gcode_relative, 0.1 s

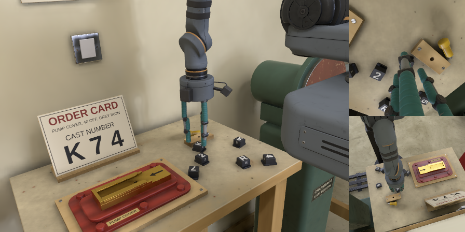R 543 12 904, 0 0 -100, 99 -15 0, 48. Base. Camera -86 520 1318, 77 -51 -38, -58 -82 -6

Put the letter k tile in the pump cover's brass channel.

G91 G1 X-0.2 Y-2.4 Z-4.2 A0.0 B0.0 C-0.3 S47.6
